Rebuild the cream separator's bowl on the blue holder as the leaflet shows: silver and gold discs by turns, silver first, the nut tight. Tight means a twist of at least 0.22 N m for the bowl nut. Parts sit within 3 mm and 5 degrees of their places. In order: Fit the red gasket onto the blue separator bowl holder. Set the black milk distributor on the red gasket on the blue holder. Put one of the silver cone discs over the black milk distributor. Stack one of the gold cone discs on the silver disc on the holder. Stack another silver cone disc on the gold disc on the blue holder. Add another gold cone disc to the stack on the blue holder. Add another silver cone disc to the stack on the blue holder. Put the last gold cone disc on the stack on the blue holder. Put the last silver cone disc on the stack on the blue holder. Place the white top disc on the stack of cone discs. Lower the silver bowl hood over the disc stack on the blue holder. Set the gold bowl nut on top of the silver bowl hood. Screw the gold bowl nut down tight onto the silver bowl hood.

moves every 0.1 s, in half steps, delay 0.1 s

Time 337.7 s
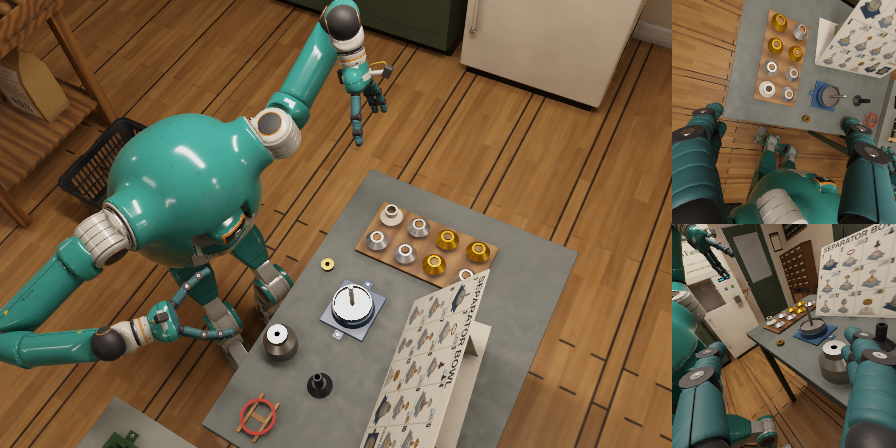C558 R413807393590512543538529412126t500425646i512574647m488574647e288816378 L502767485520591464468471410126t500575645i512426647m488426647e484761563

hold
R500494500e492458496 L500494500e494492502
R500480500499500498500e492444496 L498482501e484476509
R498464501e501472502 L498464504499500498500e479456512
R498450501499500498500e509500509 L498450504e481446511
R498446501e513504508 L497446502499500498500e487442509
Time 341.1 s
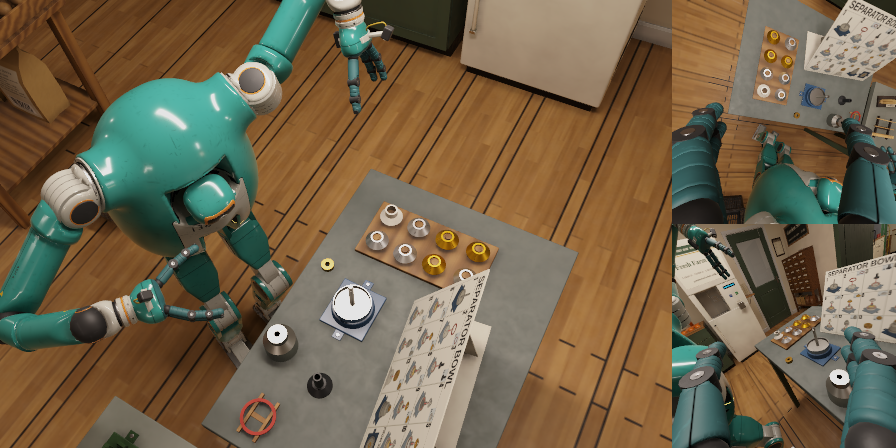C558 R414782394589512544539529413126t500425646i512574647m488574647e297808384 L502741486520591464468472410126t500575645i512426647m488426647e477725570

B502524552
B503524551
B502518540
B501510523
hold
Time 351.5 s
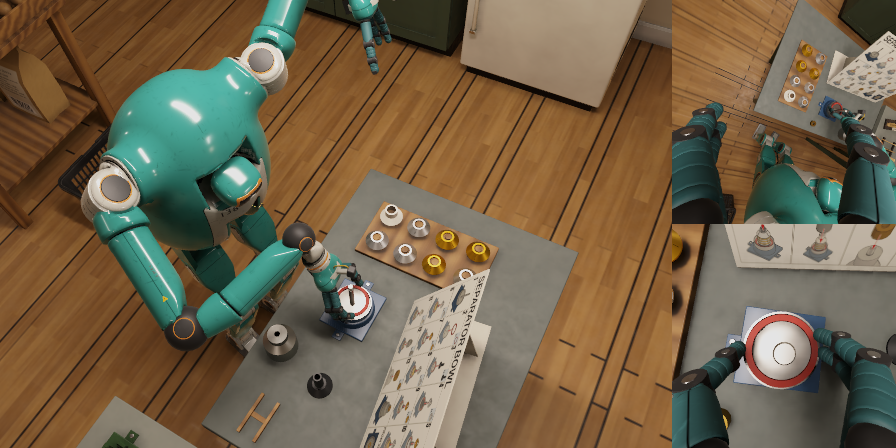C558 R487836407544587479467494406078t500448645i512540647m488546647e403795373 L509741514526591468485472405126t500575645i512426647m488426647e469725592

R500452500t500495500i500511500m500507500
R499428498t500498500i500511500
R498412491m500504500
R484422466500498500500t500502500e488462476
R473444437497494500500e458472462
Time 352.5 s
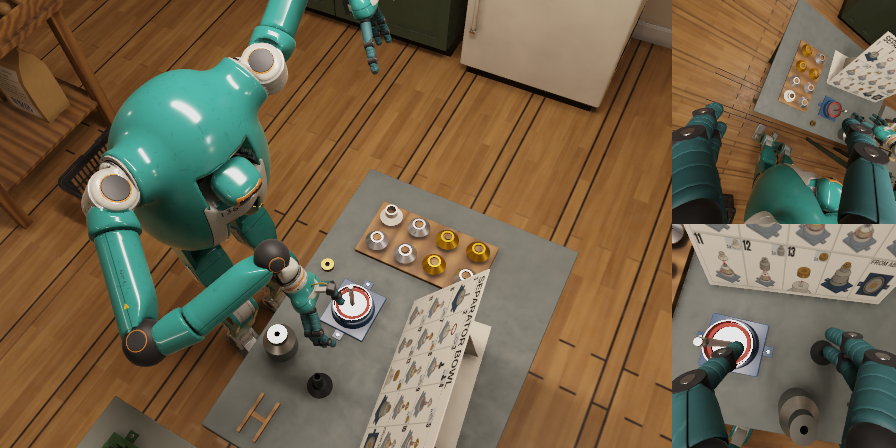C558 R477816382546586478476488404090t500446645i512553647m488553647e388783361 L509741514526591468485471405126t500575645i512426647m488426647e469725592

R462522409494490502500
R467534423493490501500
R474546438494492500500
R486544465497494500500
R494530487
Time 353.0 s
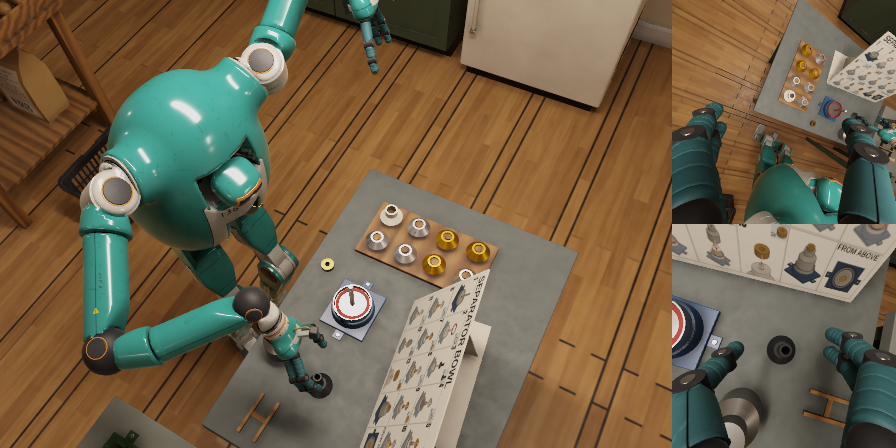C558 R468825362546586478485483403090t500446645i512553647m488553647e369782357 L509741514526591468485471405126t500575645i512426647m488426647e469725592

R499518498498498501500
R500510500
R500506500
R500502500
hold
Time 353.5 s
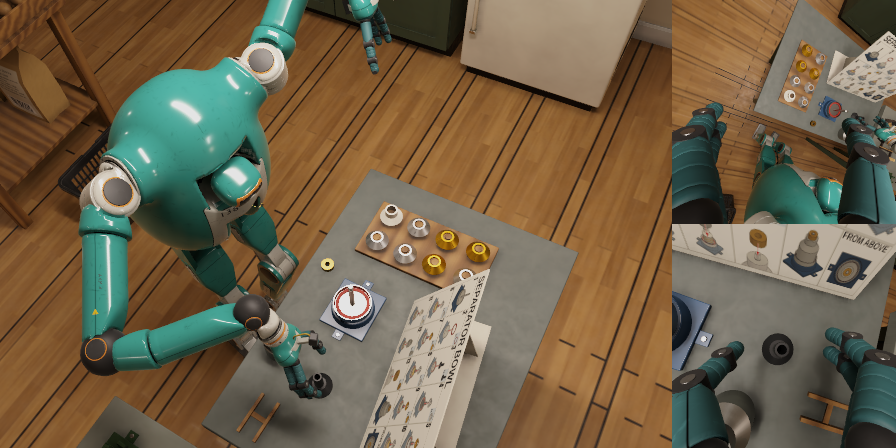C558 R468828361546586478487483402090t500446645i512553647m488553647e368783357 L509741514526591468485472405126t500575645i512426647m488426647e469725592

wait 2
R500514500t500508500i500492500m500492500
R502528499497502500500t500512500i500488500m500489500
R502536499i500488500m500489500
R500532500t500507500i500488500m500488500
R499526498t500504500i500488500m500488500
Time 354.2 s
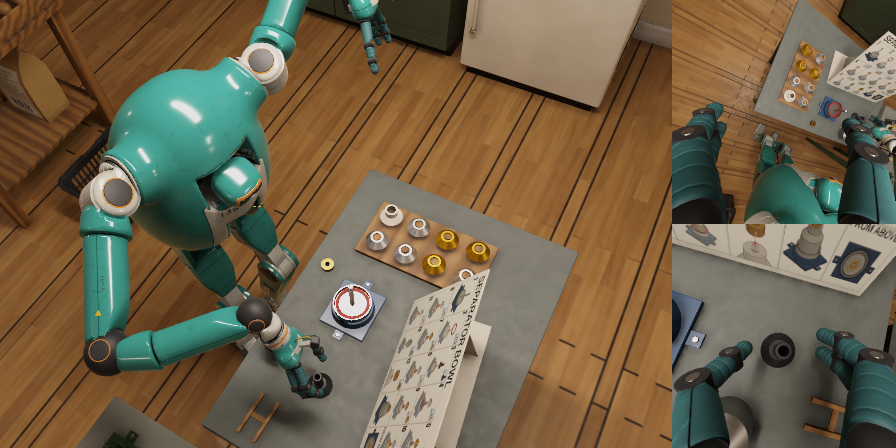C558 R468834361546586477486481403069t500457645i512542647m488543647e368786358 L509741514526591468485472405126t500575645i512426647m488426647e469725592

R499520498t500504500i500488500m500488500
R500512500t500508500i500495500m500495500
Ri500499500
Rt500504499i500497499m500497499
Rt500503500i500498500m500497500
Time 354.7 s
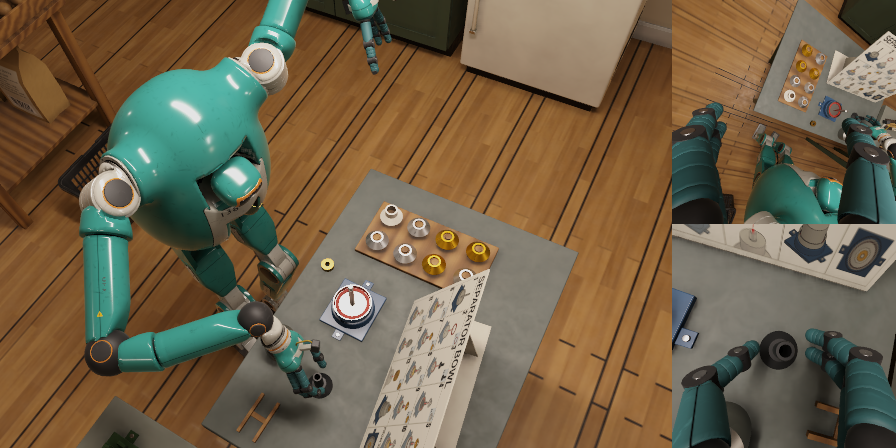C558 R468838361546586477486481403050t500465646i512532647m488532647e368788358 L509741514526591468485472405126t500575645i512426647m488426647e469725592

Rm500498500
Rt500503500i500498500m500498500
Rt500507500i500493500m500493500
Rt500512500i500488500m500488500
Rt500512500i500488500m500488500
Rt500512500i500489500m500489500
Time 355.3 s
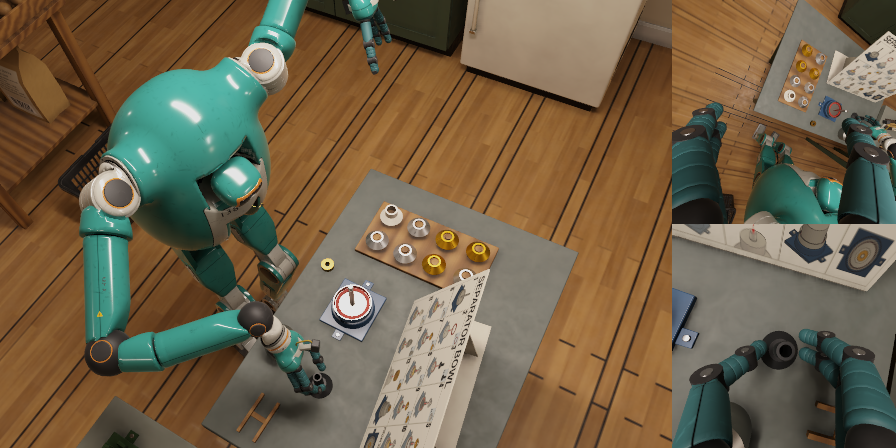C558 R468838361546586477486481403030t500475645i512522647m488522647e368788358 L509741514526591468485472405126t500575645i512426647m488426647e469725592

Rt500505500i500495500m500494500
Rt500505500i500496500m500496500
Rt500502499i500499499m500498499
Rt500507497i500495498m500494497
Rt500511495i500492497m500490496
Rt500512495i500492497m500489496
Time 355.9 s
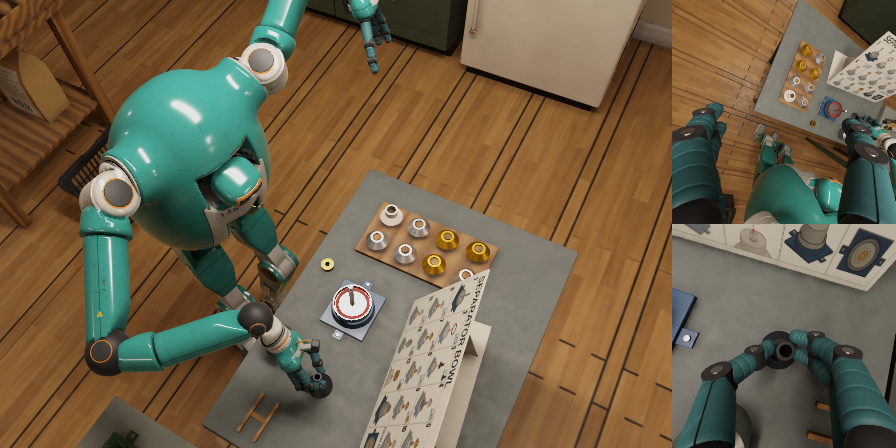C558 R468838361546586477486481403016t500482645i512514646m488516647e368788358 L509741514526591468485472405126t500575645i512426647m488426647e469725592

Rm500489496
Rm500488496
R500494500t500507498i500499500m500490497
R500482500t500506498m500491497
R500464500
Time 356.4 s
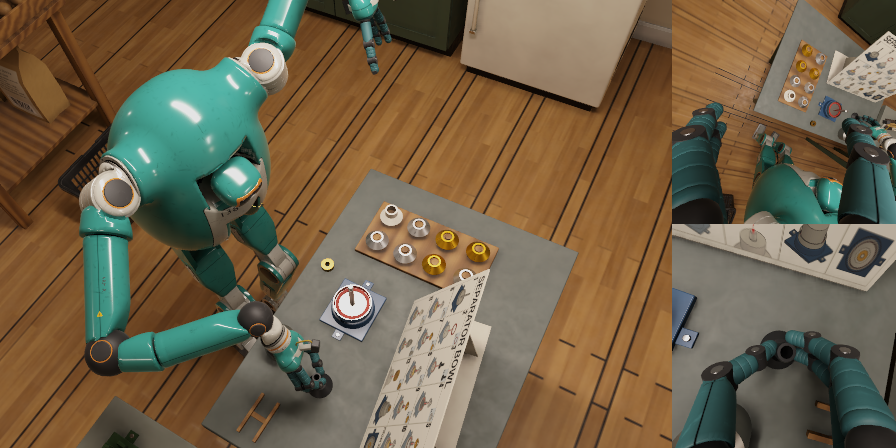C558 R468838361546586477486481403011t500484644i512510645m488516647e368788358 L509741514526591468485472405126t500575645i512426647m488426647e469725592

R500444500
R501426502
R502412509
R508410522
R518420543t500508497i500498499m500489496
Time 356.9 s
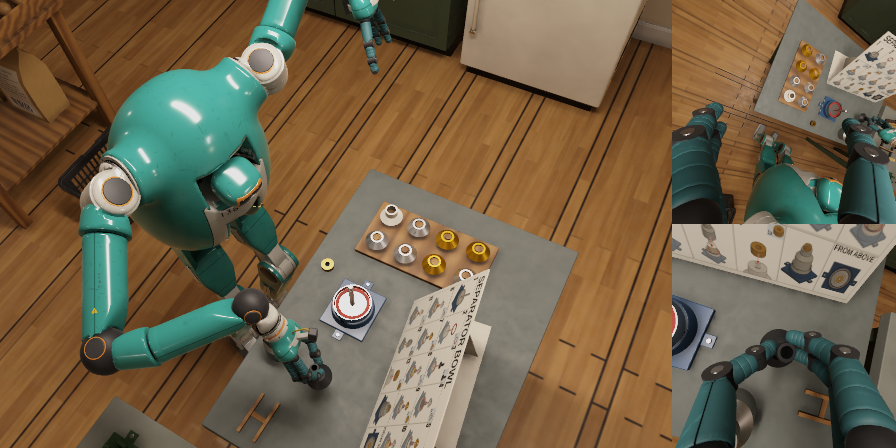C558 R468821361546586477486481403012t500484645i512510645m488516647e369780356 L509741514526591468485472405126t500575645i512426647m488426647e469725592

R529438565t500509497i500497499
R536456580t500510496i500496498m500487495
R538468588
R538474588t500510496i500496498
R538476588
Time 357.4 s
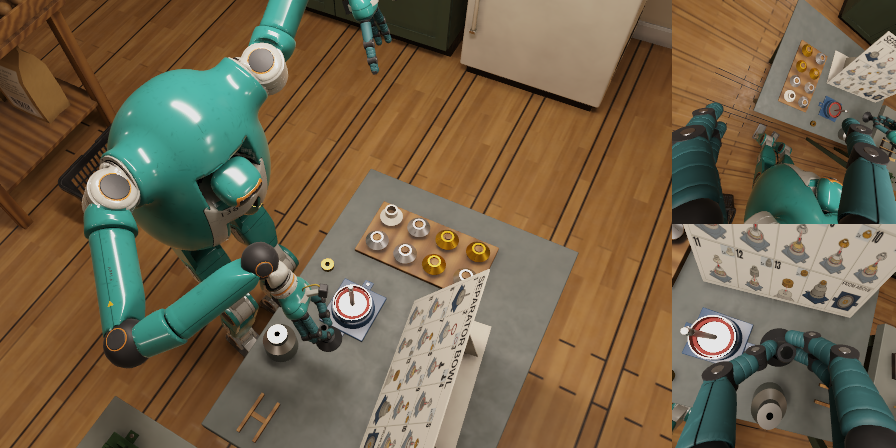C558 R475805379546586477485481403011t500485644i512509644m488516647e385774358 L509741514526591468485472405126t500575645i512426647m488426647e469725592

R538480591e585496535
R537486587500498503500e581498539
R533494579t500507497i500500501m500489496
R527500563500500500500t500506498
R518508543
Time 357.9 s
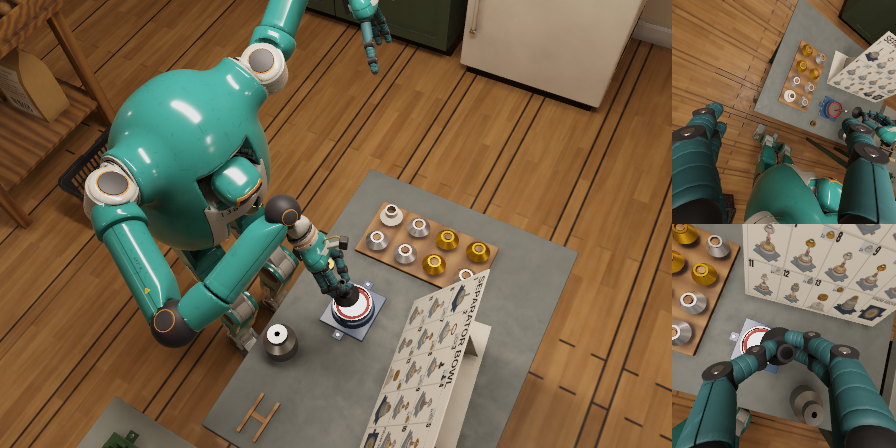C558 R485801402545586477486481403011t500485644i512509644m488516647e406773367 L509741514526591468485472405126t500575645i512426647m488426647e469725592

R510510521i500499499
R504510507
hold
R498502501
hold
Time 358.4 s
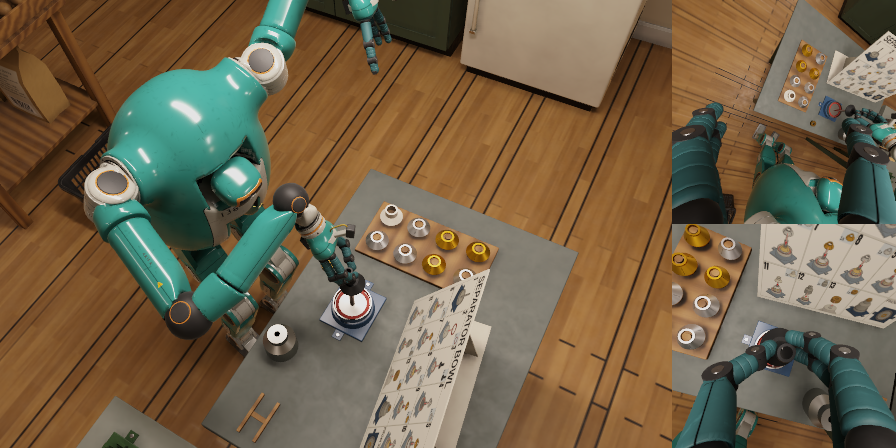C558 R488803408546586477486481403011t500484645i512509645m488516647e411774371 L509741514526591468485472405126t500575645i512426647m488426647e469725592

hold
hold
hold
R502502499501500507500
R503506497502500514500
R503508500502500514500
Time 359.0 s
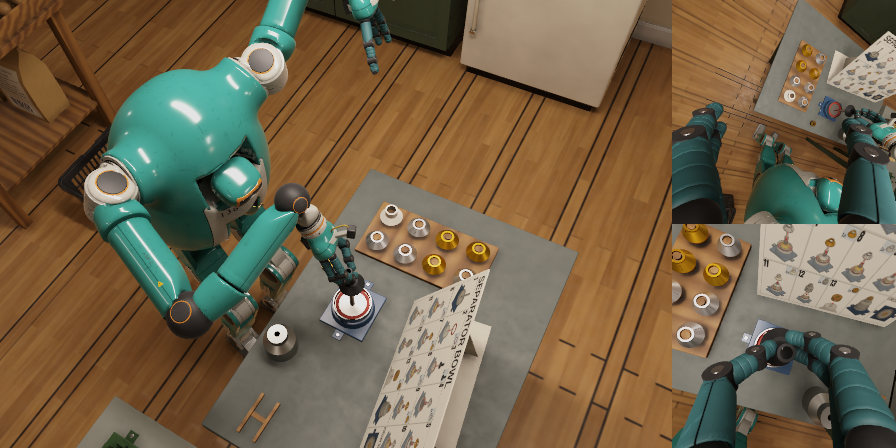C558 R488803408543587477487481403011t500484645i512509645m488516647e411773371 L509741514526591468485472405126t500575645i512426647m488426647e469725592

R503508500502500512500e511484507
R502512499501500507500e503482500
R500518500e497490497
R500534500
R500546500
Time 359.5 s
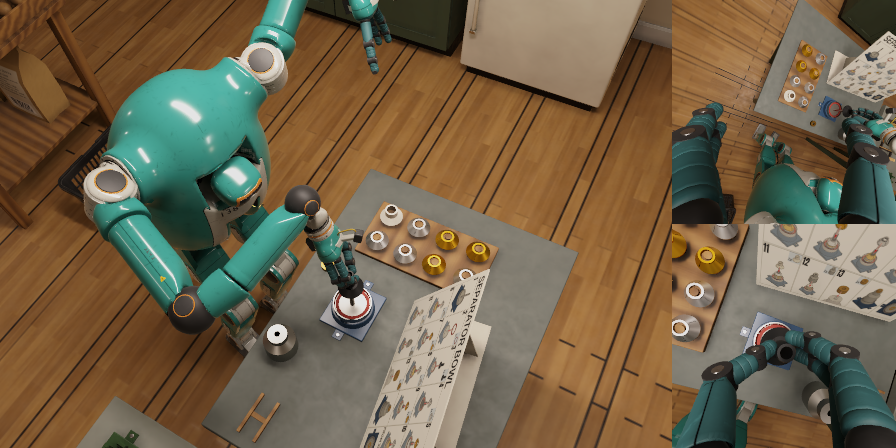C558 R488807408536591478488481403011t500484645i512509645m488516647e413770372 L509741514526591468485472405126t500575645i512426647m488426647e469725592

R500556500
R500558500
R500558500
R500556500
R499548498
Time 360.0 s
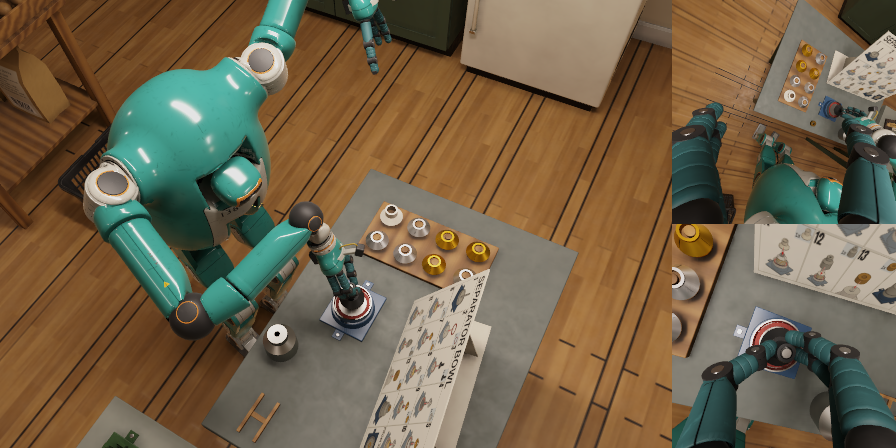C558 R488823408536591478488481403011t500484645i512509645m488516647e411778372 L509741514526591468485472405126t500575645i512426647m488426647e469725592

R500532500
R500516500
hold
R500500500
hold
Rt500505498i500500501m500492497 L500504497t500496500i500504500m500504500
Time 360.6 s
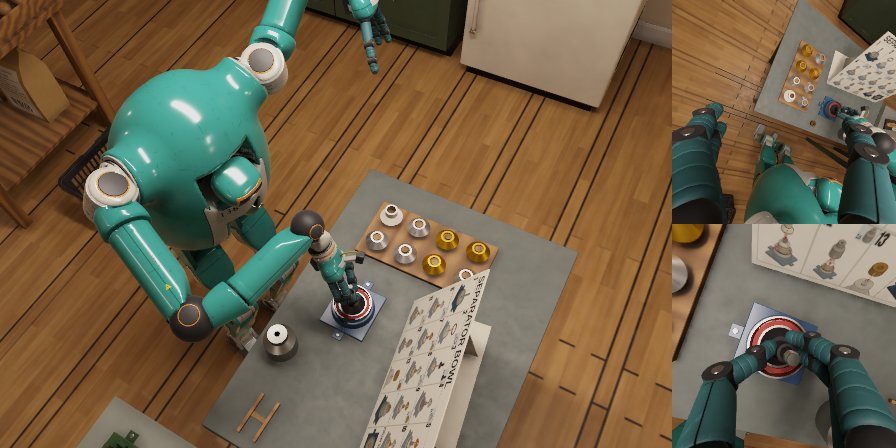C558 R488829408536591478488481403011t500484645i512509645m488516647e410782372 L509741514526591468485471405126t500575645i512426647m488426647e469725592

R500498500t500502499i500500501m500497499 L498516488502506499500t500488500i500512500m500512500
Rt500499500i500501500m500501500 L498534476502512496500t500488500i500512500m500512500
R500496500t500498500i500502499m500502500 L498558460504520492500t500490500i500511500m500511500
R500492500t500497500i500504499m500503500 L496576446505528490500t500493500i500511500m500511500
R500476500t500496500i500505500m500504500 L495586439507532489500t500494500i500511500m500511500
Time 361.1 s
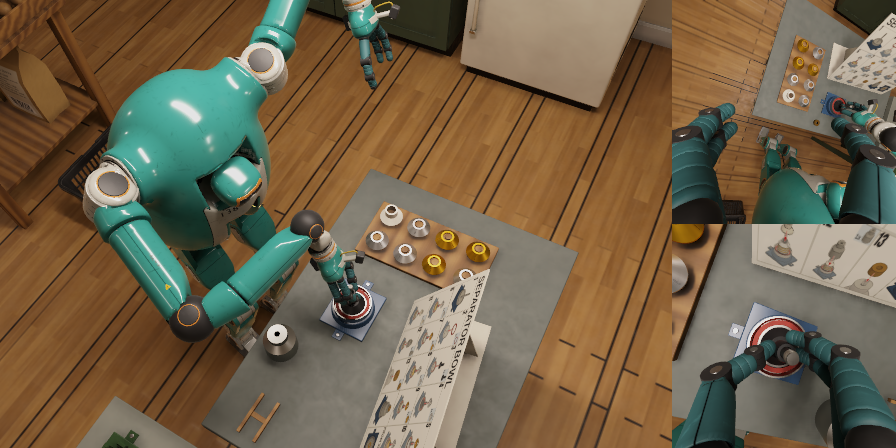C558 R488828408536591478488481403015t500482645i512511645m488518647e410782372 L508751507526591468473475407105t500562646i512440647m488440647e470726592

R499458498t500488500i500516501m500511499 L494588437505532488500t500494500i500511500m500511500
R489436491500502500500t500488501i500517502m500512500 L494588437505530488500t500494500i500511500m500511500
R473426481502504499500 L494588437505530488500t500493500i500509500m500509500
R450442463503506497500t500495500i500508501 L494586437504532489500t500492500i500504500m500504500
R432466448506510495500 L494588437504532489500t500491500i500503500m500503500
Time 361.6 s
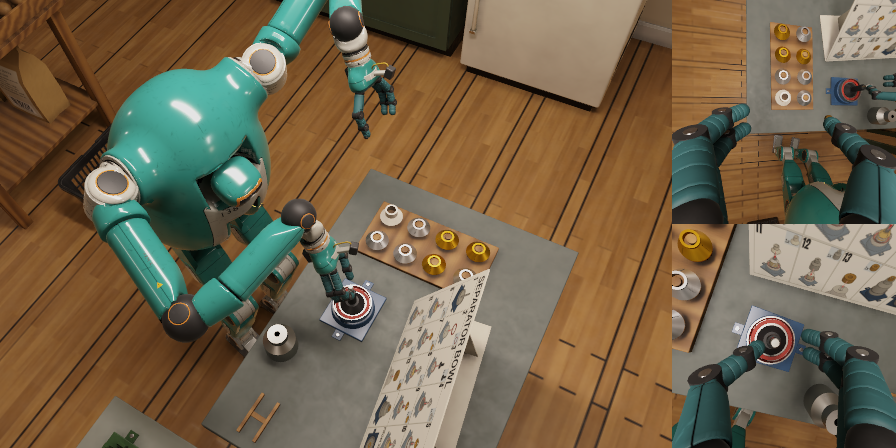C558 R484813405537590478486482403042t500470646i512528646m488530647e409775370 L507775490526590465445485418080t500552646i512456647m488456647e484729585

R423482440508514494500e410504453 L494588437505532488500t500498500i500501500m500501500
R419484438508514494500e403504457 L494588437505532488500t500496500i500508500m500508500
R420486440506512495500i500501500e399496465 L494586437507530489500t500500499i500501500m500502500
R423484440505512493500 L495586439505530488500t500496500
R423484440506512495500 L497586437505530488500t500496499i500502499m500502499
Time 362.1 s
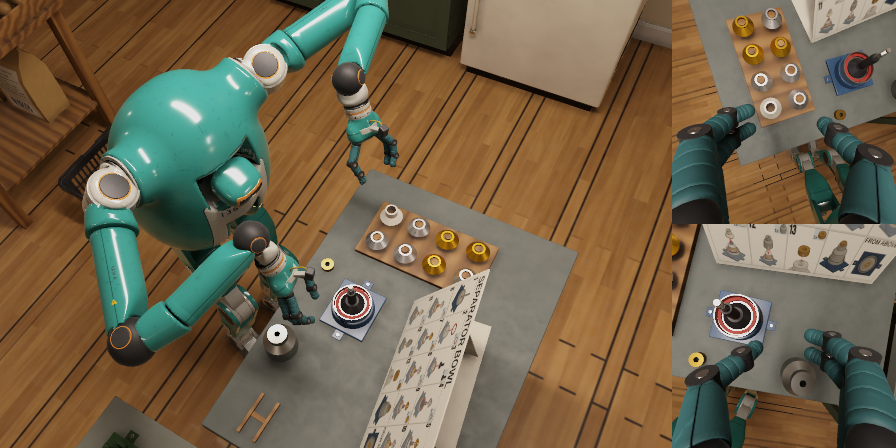C558 R463808389540589479474489404045t500468645i512530646m488531647e385773358 L506799473524590463422496438069t500546646i512460647m488460647e506744569

R420488440506514495500 L495590439505532488500t500497500i500499500m500498500
R421486441508514494500 L495588441505532488500
R421484441508512494500 L494592447504528489500i500498500
R428486446506510495500 L496590459502518493500m500499500
R439488452505510496500 L498586473502508496500
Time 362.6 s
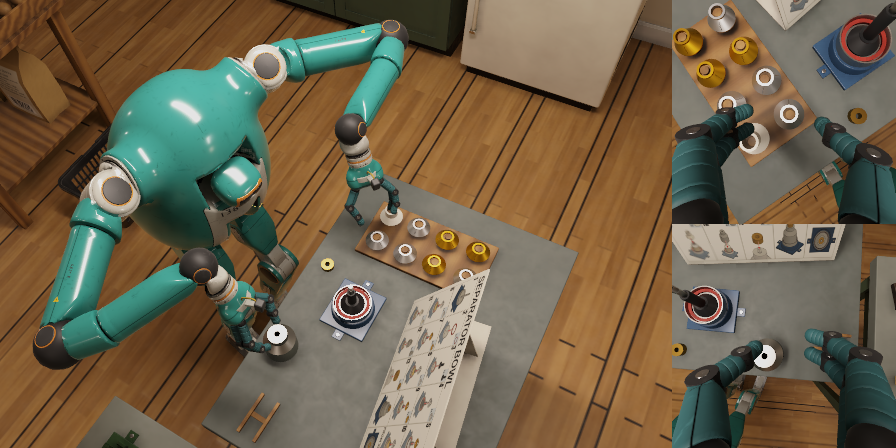C558 R442804373543588480462497407046t500468645i512531646m488531647e353767355 L504823457523589461408507462067t500543645i512458647m488458647e516766551

R457492465503508497500 L500564484
R475494479503504497500 L500540494
R485498489502502499500 L502522499
R491498492 L498512501
L500504500
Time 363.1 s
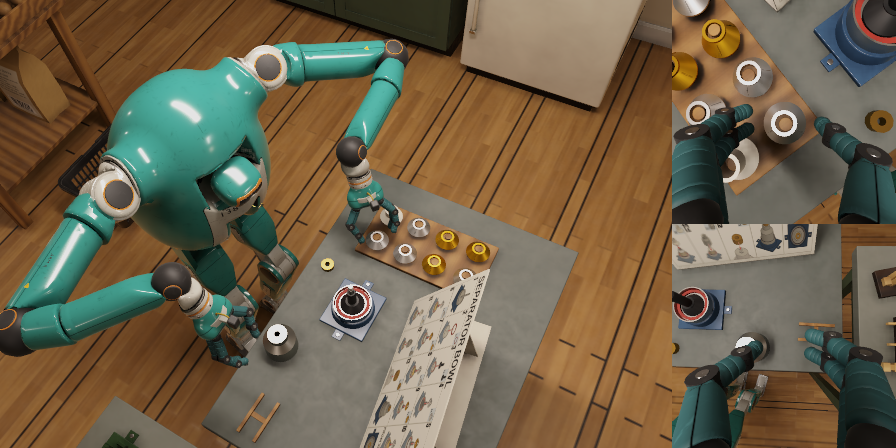C558 R433803366544588480458500409046t500468645i512531646m488531647e336759359 L505836454523589461407508464068t500543646i512458647m488458647e517777547

hold
L500500500
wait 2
L502516496
L503532495
L502534496
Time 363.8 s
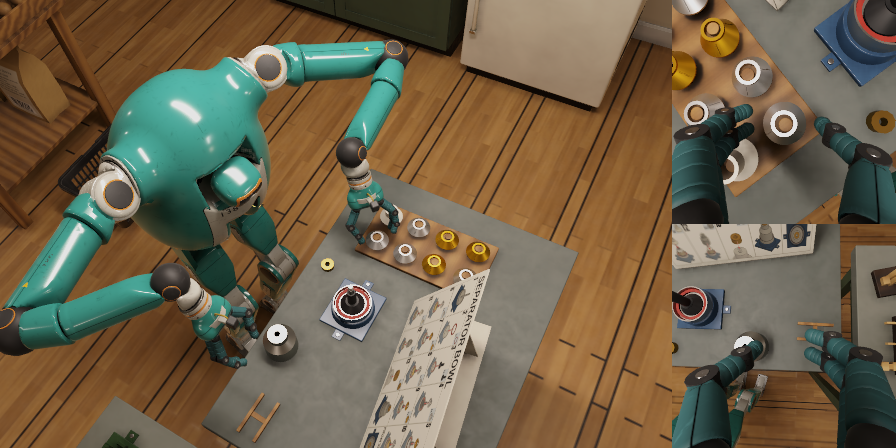C558 R433802366544588480458500409046t500468645i512531646m488531647e335758359 L505838454523589461407508464068t500543646i512458647m488458647e516778546

L502528499
L500516500
hold
hold
Lt500496500i500504500m500504500
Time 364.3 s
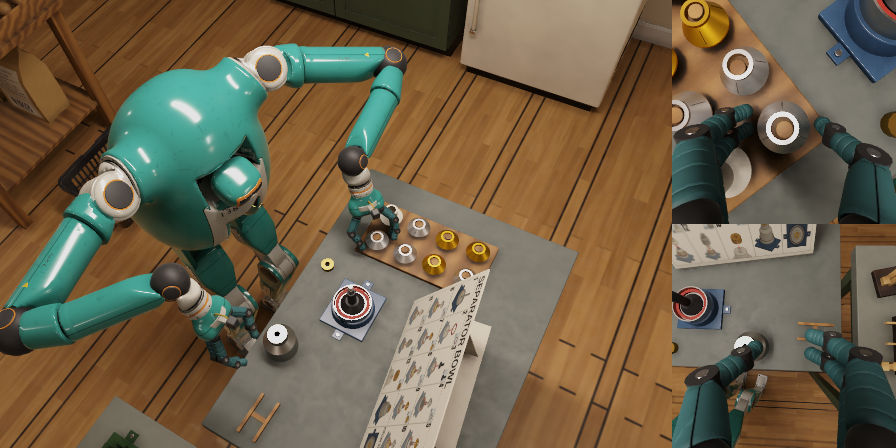C558 R433802366544588480458500409046t500468645i512531646m488531647e335758359 L505844454523589461407508464068t500543646i512458647m488458647e516782546

Lt500495500i500505500m500505500
Lt500495500i500505500
Lt500495500i500505500m500505500
Lt500495500i500505500m500505500
Lt500499500i500501500m500501500
Lt500497500i500502500m500503500
hold
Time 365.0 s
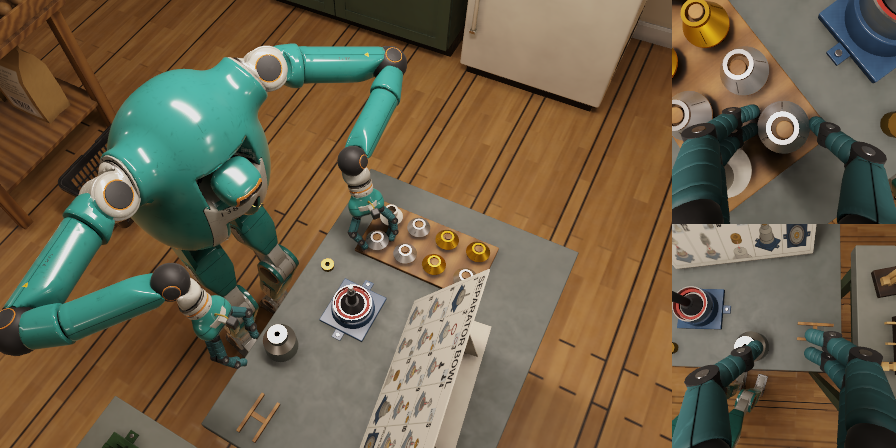C558 R433802366544588480458500409046t500468645i512531646m488531647e335758359 L505844454523589461407508464055t500536646i512465647m488464647e516782546

L500498500t500496499m500504499
L500486500i500502500
L500470500m500505499
L500446500
L499426496
L492418478
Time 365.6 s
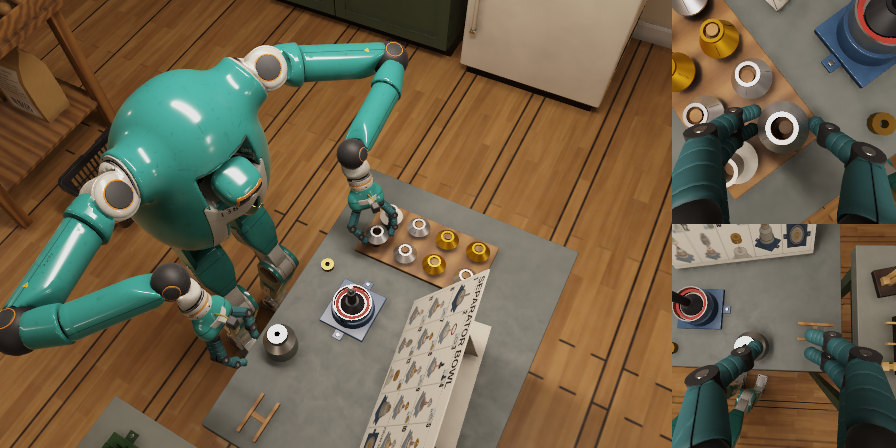C558 R433802366544588480458500409046t500468645i512531646m488531647e335758359 L505837454523589461407508464053t500536645i512467647m488464647e516778546

L481422453
L473440428
L469456414
L466468408
L464470405
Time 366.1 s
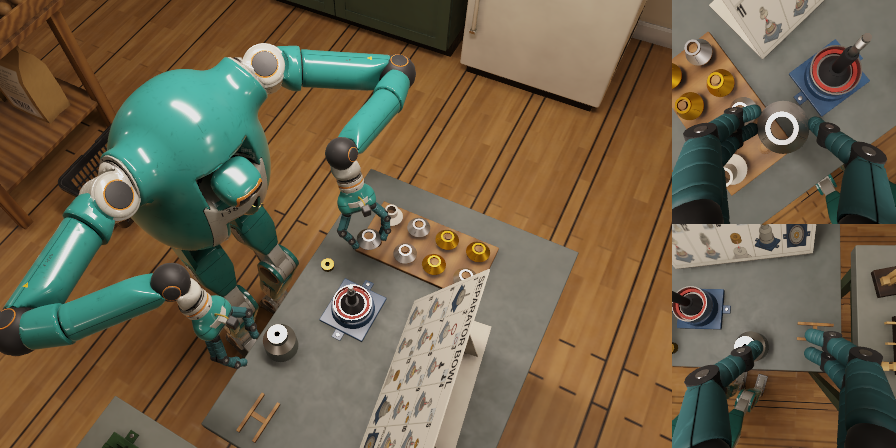C558 R433803366544588479458500409046t500468645i512531646m488531647e335759359 L499818437523589461407508464053t500536645i512467647m488464647e520773528

L464476405
L464482405
L466496411
L472508424
L484518453500502500500
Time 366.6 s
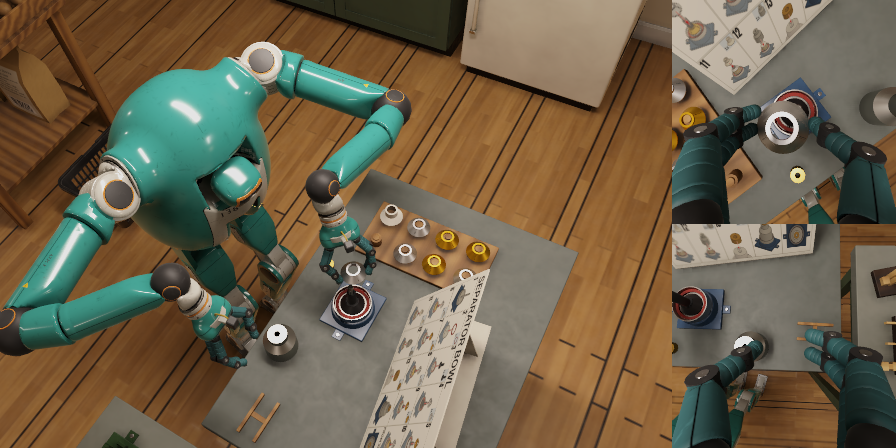C558 R433802365544588479458500409046t500468645i512531646m488531647e335758359 L490814412523589461407508463053t500536645i512467647m488464647e515773499

L493520480
L499518496
L500512500
hold
hold
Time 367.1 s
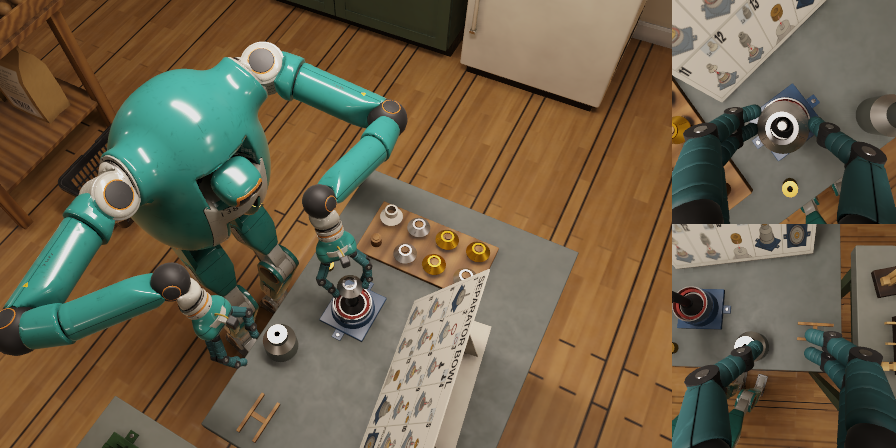C558 R433802366544588480458500409046t500468645i512531646m488531647e335758359 L488818407523589461407508464053t500536645i512467647m488464647e512776493

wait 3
L500514500
L500528500
L502538499
L502536499
L500530500
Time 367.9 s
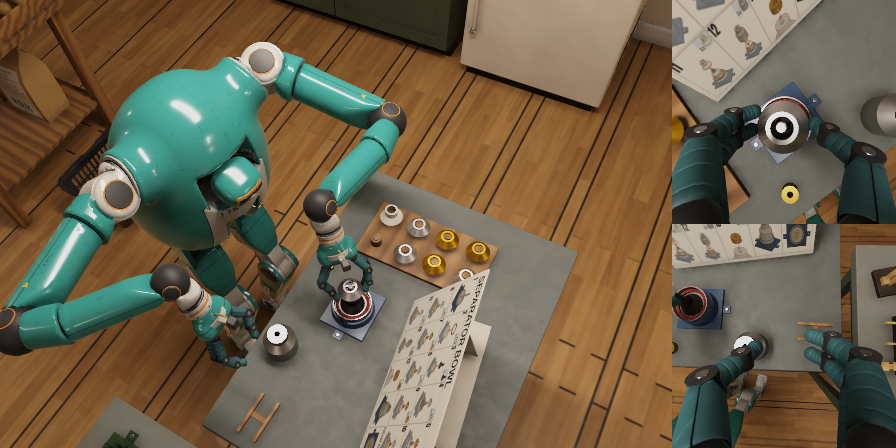C558 R433802366544588480458500409046t500468645i512531646m488531647e335758359 L489823407523589461407508464053t500536645i512467647m488464647e512778494

L500522500
L500520500
L500520500
L500528500
L500536500
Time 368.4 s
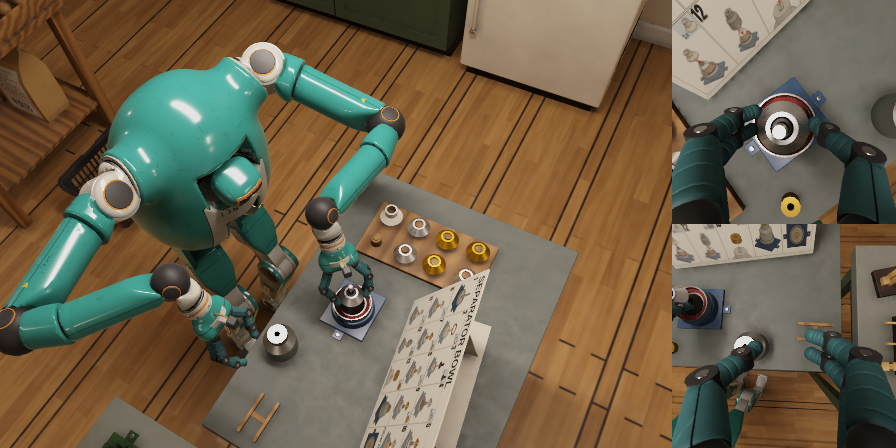C558 R433802366544588480458500409046t500468645i512531646m488531647e335758359 L489830407523589461407508464053t500536645i512467647m488464647e512782495

L500534500499498498500
L500524500
L500512500500500500500
hold
hold
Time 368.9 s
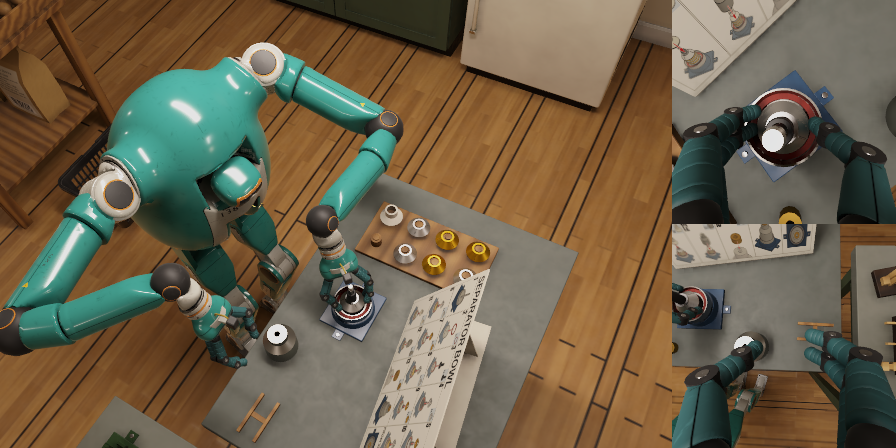C558 R433802366544588480458500409046t500468645i512531646m488531647e335758359 L489837407524589461407509464053t500536645i512467647m488464647e511786495

L500498500m500504500
Lt500499500m500501500
L500496500t500501500i500499500m500499500
L500494500t500503500i500497500m500498500
L500476500t500504500i500496500m500497500
L500454500t500505500i500495500m500495500
L501426502t500505500i500493500m500496500
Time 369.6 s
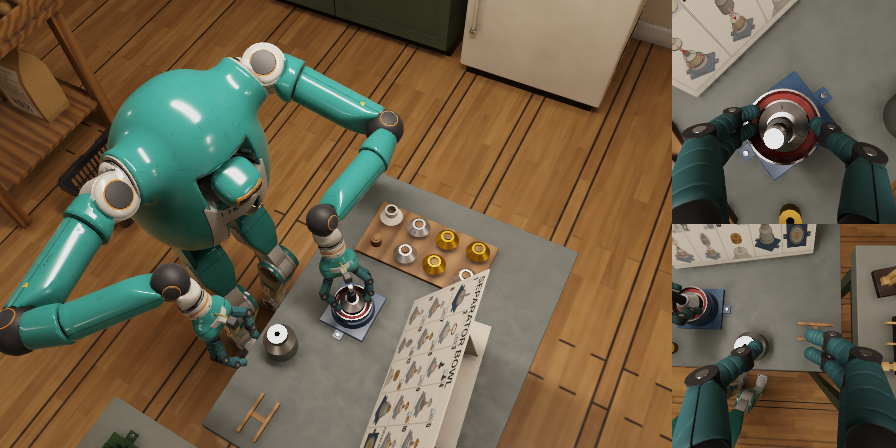C558 R433803366544588480458500409046t500468645i512531646m488531647e335758359 L489835407523589461407509464057t500538645i512465647m488462647e511784495

L507414505i500494500
L533422517
L561446532499500498500
L580480542
L587506544496500498500
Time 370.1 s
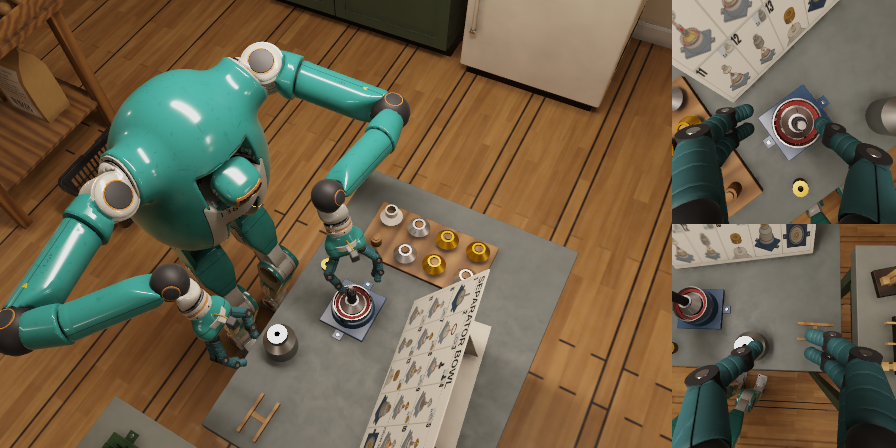C558 R433803365544588480458500409046t500468645i512531646m488531647e335758359 L496816411524589460407509464067t500543645i512459647m488458647e515774500

L593522547
L593522547497500497500
L591518549496500498500
L591520549496500498500
L589528546497500497500
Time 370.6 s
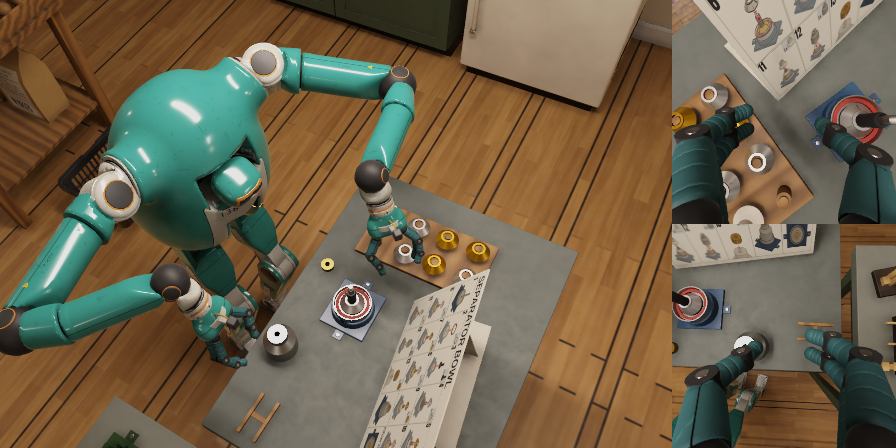C558 R433802366544588480458500409046t500468645i512531646m488531647e335758359 L520819424525587458407509464068t500543645i512458647m488458647e520774521

L583538542497500497500
L567552535496500498500
L548558525496500498500
L526550515
L508534504
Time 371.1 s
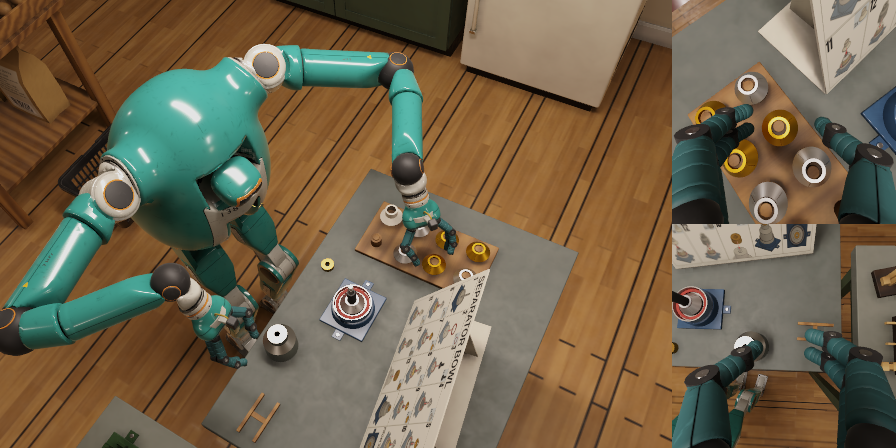C558 R433802366544588480458500409046t500468645i512531646m488531647e335758359 L539831434526586455407509464068t500543645i512458647m488458647e519777534

L502520499
L500512500
hold
hold
hold
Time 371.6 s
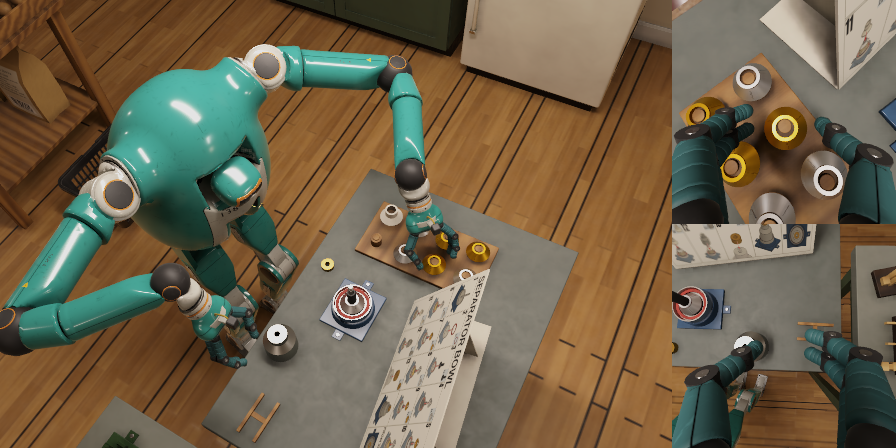C558 R433802366544588480458500409046t500468645i512531646m488531647e335758359 L540836435527585455407510464068t500543645i512458647m488458647e518779535

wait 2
L498516501
L497532503499498498500
L498536501
L499528498500500500500
L500516500
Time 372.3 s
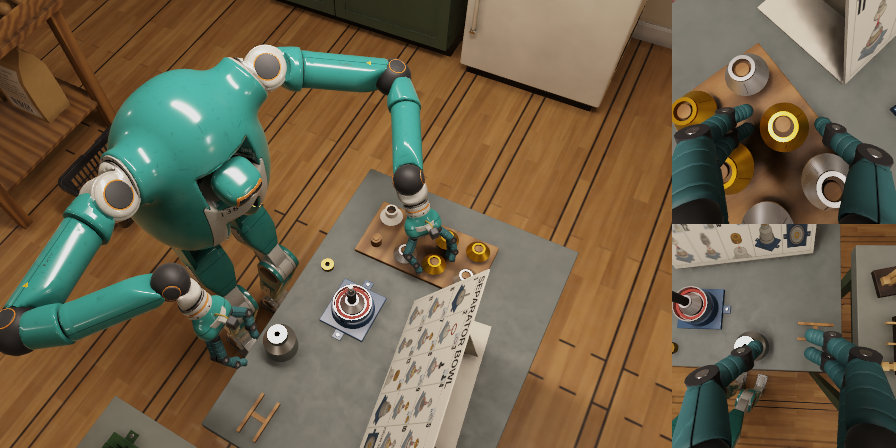C558 R433802366544588480458500409046t500468645i512531646m488531647e335758359 L540842435527585455408510463068t500543645i512458647m488458647e518782535

hold
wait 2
Lt500495500i500505500m500505500
hold
Lt500495500i500505500m500505500
Lt500495500i500505500m500505500
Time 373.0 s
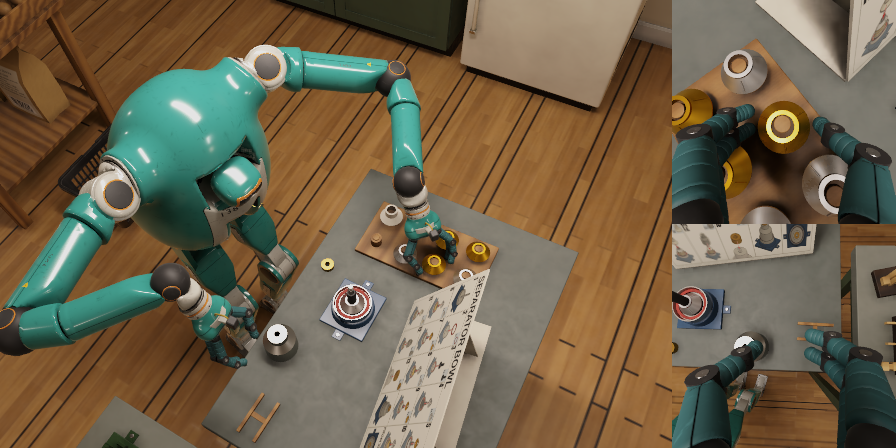C558 R433802366544588480458500409046t500468645i512531646m488531647e335758359 L540843435527585455408510463062t500540645i512461647m488461647e517783534

Lt500495500i500505500m500505500
Lt500498500i500501500m500502500
Lt500497500i500501500m500502500
hold
Lt500496500i500502500m500504500
Lm500505499
L500492500
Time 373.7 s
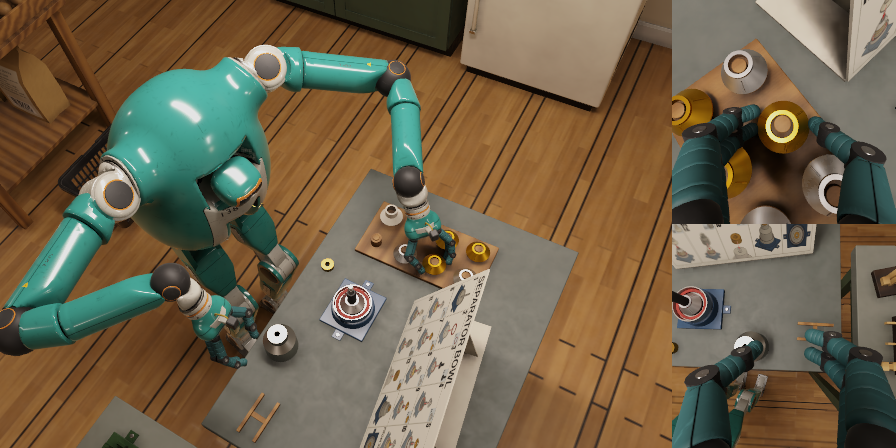C558 R433802366544588480458500409046t500468645i512531646m488531647e335758359 L540843435527585455408510463054t500536646i512466647m488464647e517783534

L500480500i500502499
L500458500
L500438500
L489426493
L471420485
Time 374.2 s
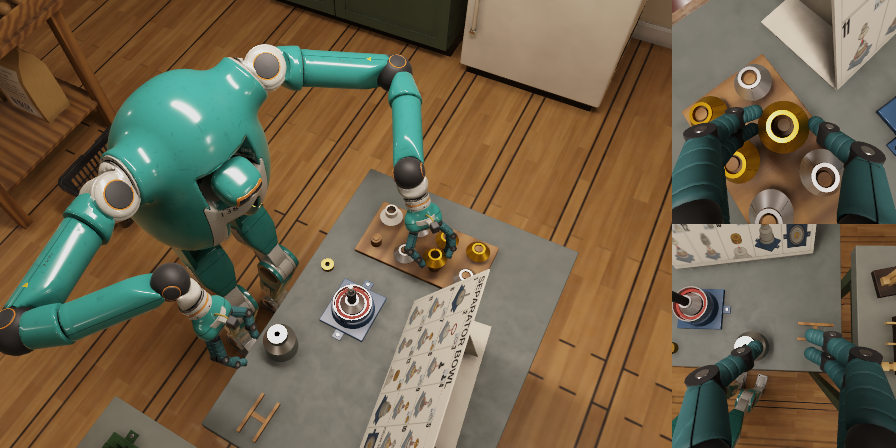C558 R433802366544588480458500409046t500468645i512531646m488531647e335758359 L540833435527585455408510463052t500536646i512469646m488464647e518779535

L448430473
L429452463
L414468455
L412474452
L410476453
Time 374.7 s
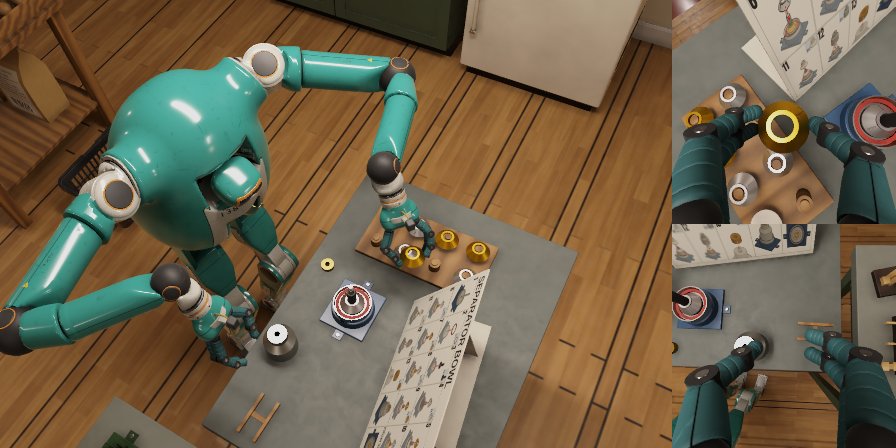C558 R433803366544588480458500409046t500468645i512531646m488531647e335758359 L523818426527585455408510463052t500536646i512469646m488464647e520774527

L411478454
L411480454
L412484452
L414496455
L420510458
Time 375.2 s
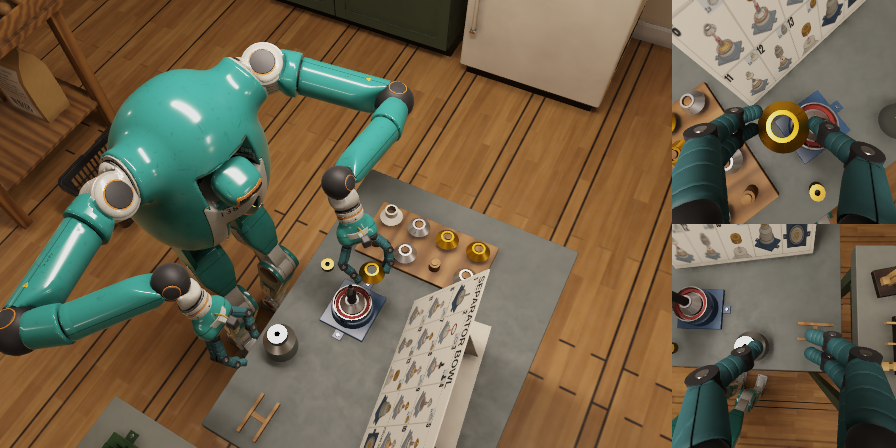C558 R433802366544588479458500409046t500468645i512531646m488531647e335758359 L499813413528585455408510463052t500536646i512469646m488464647e517774506

L440532470
L471550485
L493556498
L500542500
L500526500
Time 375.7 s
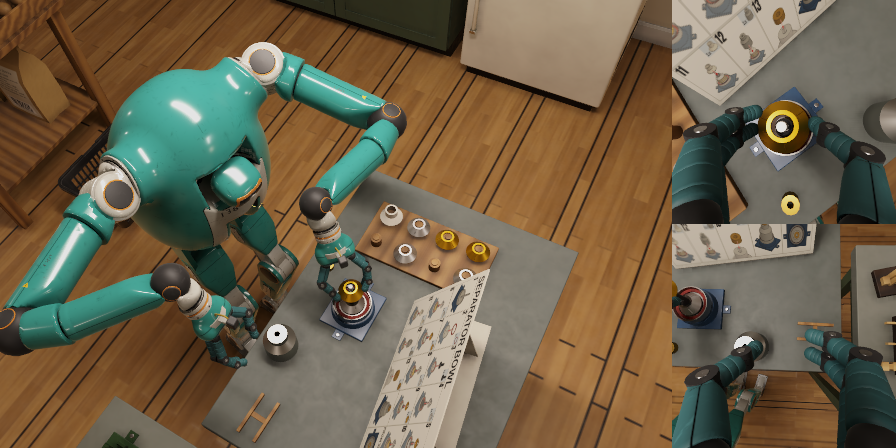C558 R433802366544588480458500409046t500468645i512531646m488531647e335758359 L489824407528585455408510463052t500536646i512469646m488464647e512780496

L500512500
L500506500
hold
L500502500
hold
hold
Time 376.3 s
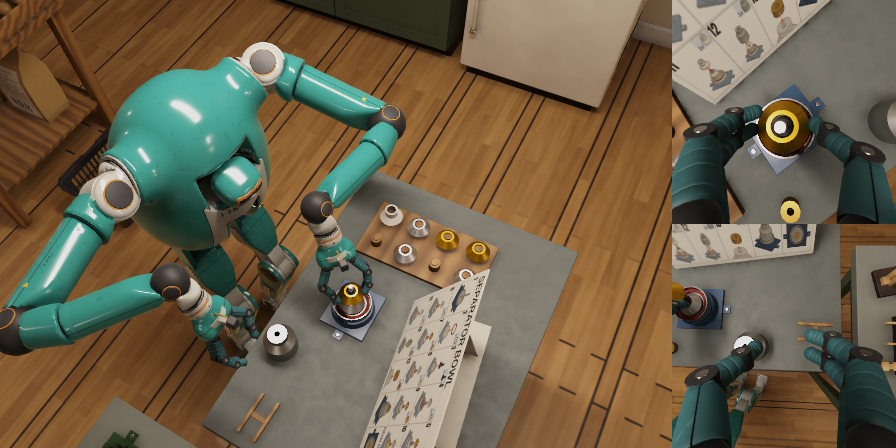C558 R433802366544588480458500409046t500468645i512531646m488531647e335758359 L489827407528585455408510463052t500536646i512469646m488464647e512782496

hold
L500506503
L500514503498500501500
L500520503
L500520500
L500526500
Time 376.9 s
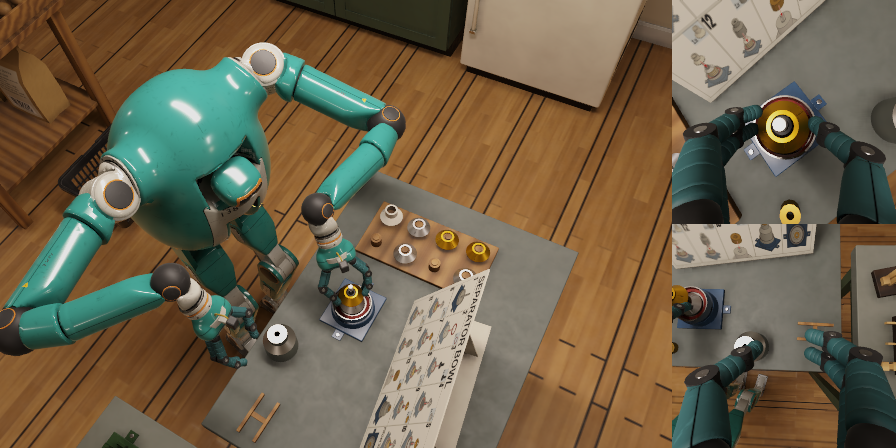C558 R433802366544588480458500409046t500468645i512531646m488531647e335758359 L489830408527585454408509463052t500536646i512469646m488464647e512784497

L500530500
L500530500
L500524500
L500514500
hold
